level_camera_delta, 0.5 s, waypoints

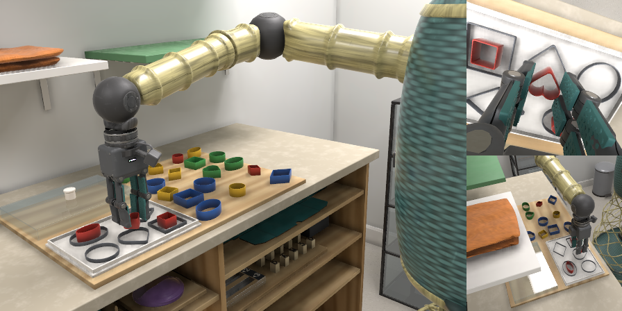R -225 394 863, 0 100 0, -69 0 -73, 33. Camera 469, -1 31 95, 100 4 0

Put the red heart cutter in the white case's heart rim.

R500526500500499500496
